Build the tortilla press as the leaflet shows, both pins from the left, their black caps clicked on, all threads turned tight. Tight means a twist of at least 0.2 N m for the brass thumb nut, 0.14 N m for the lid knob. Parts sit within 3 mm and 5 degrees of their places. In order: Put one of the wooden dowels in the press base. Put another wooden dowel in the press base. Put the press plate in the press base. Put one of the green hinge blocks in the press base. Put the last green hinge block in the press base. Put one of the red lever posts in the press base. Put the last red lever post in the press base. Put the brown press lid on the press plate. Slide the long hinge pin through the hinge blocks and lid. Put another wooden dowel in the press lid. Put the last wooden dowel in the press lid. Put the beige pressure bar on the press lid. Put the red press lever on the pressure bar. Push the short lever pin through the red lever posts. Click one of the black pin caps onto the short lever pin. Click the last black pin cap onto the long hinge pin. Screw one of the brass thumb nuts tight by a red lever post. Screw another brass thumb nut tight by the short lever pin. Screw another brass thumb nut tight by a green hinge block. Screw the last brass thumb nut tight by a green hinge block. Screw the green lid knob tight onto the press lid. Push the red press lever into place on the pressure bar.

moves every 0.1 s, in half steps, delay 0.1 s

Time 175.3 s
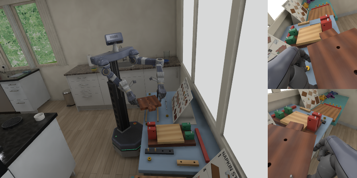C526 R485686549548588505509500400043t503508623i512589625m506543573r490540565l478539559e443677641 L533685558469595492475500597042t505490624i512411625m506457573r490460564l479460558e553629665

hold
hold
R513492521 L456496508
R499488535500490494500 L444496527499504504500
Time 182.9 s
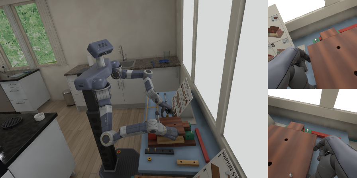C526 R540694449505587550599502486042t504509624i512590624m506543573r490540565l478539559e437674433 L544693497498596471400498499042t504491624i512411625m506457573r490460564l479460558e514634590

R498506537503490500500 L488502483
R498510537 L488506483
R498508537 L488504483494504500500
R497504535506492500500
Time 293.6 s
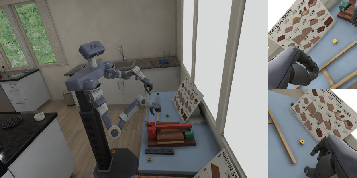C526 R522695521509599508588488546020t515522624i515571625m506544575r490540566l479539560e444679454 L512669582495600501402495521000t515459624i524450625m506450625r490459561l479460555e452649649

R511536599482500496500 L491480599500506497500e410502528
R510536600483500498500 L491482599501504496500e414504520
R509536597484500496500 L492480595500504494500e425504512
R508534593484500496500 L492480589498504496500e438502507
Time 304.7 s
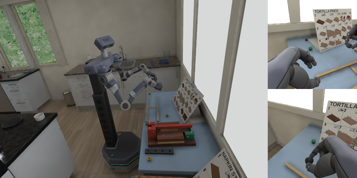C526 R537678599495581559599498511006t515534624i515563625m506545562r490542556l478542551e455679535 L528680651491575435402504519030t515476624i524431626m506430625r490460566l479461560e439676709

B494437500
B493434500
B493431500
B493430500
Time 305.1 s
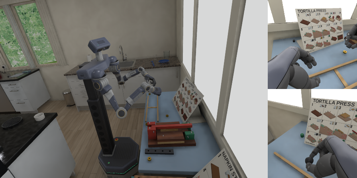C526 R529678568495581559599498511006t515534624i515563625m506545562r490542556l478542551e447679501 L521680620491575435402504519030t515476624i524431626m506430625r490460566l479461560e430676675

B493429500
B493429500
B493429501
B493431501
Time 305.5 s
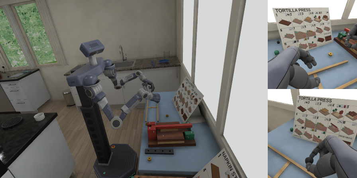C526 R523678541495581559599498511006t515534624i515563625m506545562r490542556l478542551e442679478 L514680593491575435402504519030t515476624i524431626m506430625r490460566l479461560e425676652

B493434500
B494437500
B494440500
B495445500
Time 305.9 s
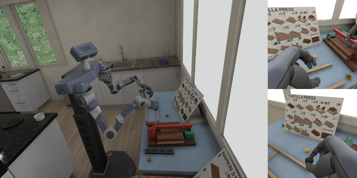C526 R516678510495581559599498511006t515534624i515563625m506545562r490542556l478542551e434679443 L507680562491576435402504518030t515476624i524431626m506430625r490460566l479461560e417676617

B495450500
B496455500
B496461500
B497468500
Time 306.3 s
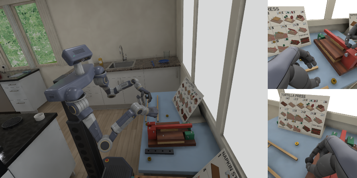C526 R512678492495580559599498511006t515534624i515563625m506545562r490542556l478542551e430679427 L503680544491576435402504518030t515476624i524431626m506430625r490460566l479461560e413676601

B497475500
B498481500
B499489500
Rt501513496i502485495r500501500
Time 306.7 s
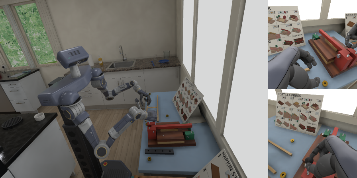C526 R509678481495580559599497511006t515534624i515563625m506545562r490542556l478542551e428679415 L501680533491576435402504518030t515476624i524431626m506430625r490460566l479461560e411676589

hold
hold
hold
hold
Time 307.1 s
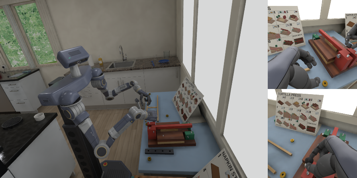C526 R510678483495581559599498511006t515533624i515562625m506545562r490543556l478542550e428679415 L501680534491575435402504518030t515476624i524431626m506430625r490460566l479461560e411676589

hold
hold
hold
hold
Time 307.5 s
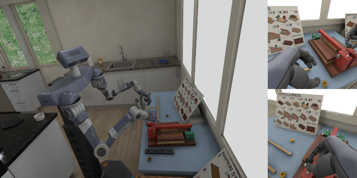C526 R510678482495581559599498511006t515533624i515562625m506545562r490543556l478542550e428679415 L501680534491575435402504518030t515476624i524431626m506430625r490460566l479461560e411676589

R497482494504502501500 L502510483487498502500
R497470486509504503500 L508520463475496503500
R498486470517506505500 L510528449468496505500
R499510458526510508500 L511530445466496506500
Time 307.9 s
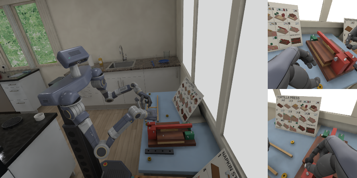C526 R510674479495576564600499508006t515533624i515562625m506545562r490543556l478542550e427679414 L502683527491564424401504516030t515476624i524431626m506430625r490460566l479461560e409681582

R500520450531512511500 L511532445463494507500
R497524451531512511500 L510532446463494507500
R499524452530512512500 L510532446465494505500
R497524453530512512500 L513532446465494505500e497518453
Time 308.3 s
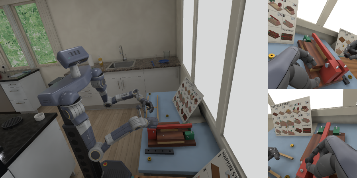C526 R510678471496561579600505501006t515533624i515562625m506545562r490543556l478542550e419683416 L505689516491544410401503512030t515476624i524431626m506430625r490460566l479461560e408686572

R497524453531512511500 L513534446463494507500e500514459
R499524455530512509500 L510534446466494506500
R499524455529512511500 L506528448475496503500
R496524455530512512500 L502522452484498502500
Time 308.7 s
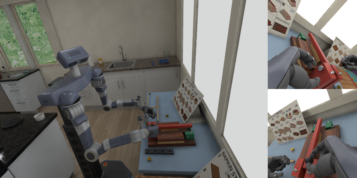C526 R510683461500541591599514494006t515533624i515562625m506545562r490543556l478542550e411687419 L508695503493519402400500507030t515476624i524431626m506430625r490460566l479461560e407689562

R496528458531512511500 L499518463
R498530462529512511500 L498512476
R500538480520508508500 L497506489
R500542500513504504500
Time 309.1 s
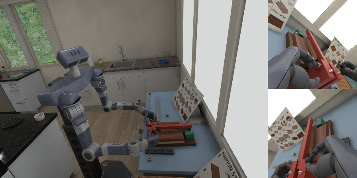C526 R510689453506521598597523489006t515533624i515562625m506545562r490543556l478542550e406689422 L508699496493514401400500507030t515476624i524431626m506430625r490460566l479461560e408690558

R499540513507502501500
R499532518
R499518513
hold
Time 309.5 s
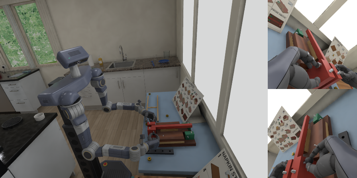C526 R510697455507516598596525489006t515533624i515562625m506545562r490543556l478542550e405689424 L508699496494514401400500507030t515476624i524431626m506430625r490460566l479461560e408690558

hold
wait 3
R499498501 L499498501
hold
hold
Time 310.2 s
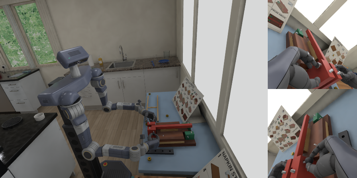C526 R510697455507516598596525489006t515533624i515562625m506545562r490543556l478542550e405689424 L508699496494514401400500507030t515476624i524431626m506430625r490460566l479461560e408690558

hold
R499498504 L497500497
R497500509 L496500493499500501500
R497500509 L496500493
R497500506 L497500494
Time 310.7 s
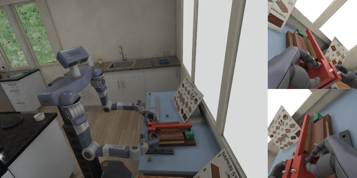C526 R510697456507516598596525489006t515533624i515562625m506545562r490543556l478542550e405689424 L508699495493514401400499507030t515476624i524431626m506430625r490460566l479461560e408690558

R499500507
R499500510
R499498513
R499498513
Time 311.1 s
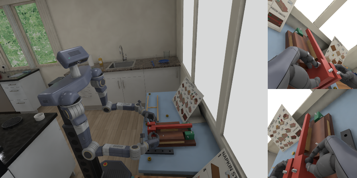C526 R510697458507516598596525489006t515533624i515562625m506545562r490543556l478542550e405690425 L508699495493514401400499507030t515476624i524431626m506430625r490460566l479461560e408690558

R497498509
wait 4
Li500499500
L496498499
hold
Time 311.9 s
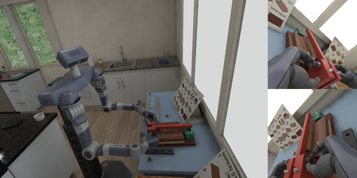C526 R510697460507516598596525489006t515533624i515562625m506545562r490543556l478542550e404690425 L508699495494514401400499506030t515476624i524431625m506430625r490460566l479461560e408690558

hold
L497500497
hold
Rt501510497i502488496 Li501499500
Rt501504499i501495499
Rt500499500i500501500
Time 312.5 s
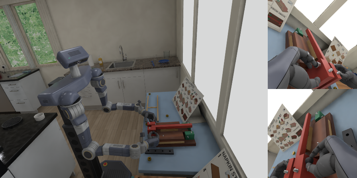C526 R510697459507516598596525489006t515533624i515562625m506545562r490543556l478542550e404690425 L508699495494514401400499506030t515476624i524431625m506430625r490460566l479461560e408690557

Rt500498500i500502500
Rt500497500i500503500
Rt500496500i500504500
Rt501494500i500505500m500500502r500500503l500499501
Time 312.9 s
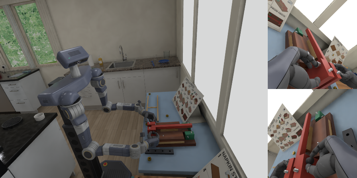C526 R510697460507516598596525489010t515530624i515565625m506545562r490543556l478542550e404690425 L508699495493514401400499507031t515476624i524430625m506430625r490460566l479461560e408690557

Rm500498507r500499504l501498505 Li499500501
Rt500497500m500499507r500496505l500498504
Rm500500506r500498505l501498506 L497498500
R498498496m500501504r500500504 L497498500
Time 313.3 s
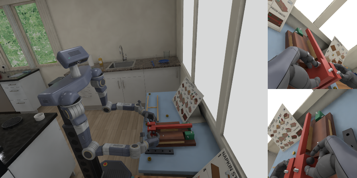C526 R510697460507516598596525489017t515525624i515570625m506544569r490540561l478540555e404690425 L508699495493514401400499506031t515476624i523430626m506430625r490460566l479461560e408690557

R497498486m500500502r500501503l501500504 Li500501499
R497498475m500500502r500500502l500500502
R489498473m500500502r500500502
R481496479r500499501l500500501
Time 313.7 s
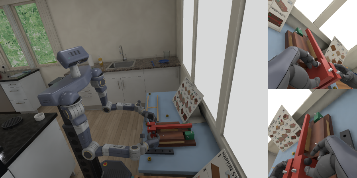C526 R510697455507516598596525489018t515525624i515570625m506544572r490541565l479539559e404690425 L507699494493514401400499507030t515476624i523431625m506430625r490460566l479461560e408690557

R474494492m500500502
R475494503r500500501 Li500499500
R485496507m500499501
hold
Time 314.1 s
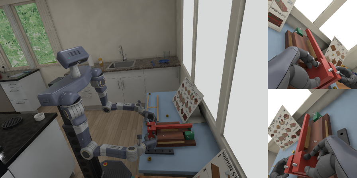C526 R505696455507516598596525489017t515525624i515570625m506544574r490540566l479539560e401690427 L507699494493514401400500507030t515476624i523431625m506430625r490460566l479461560e408690557

R497498500
hold
hold
R497500503
R497500506 L500498500
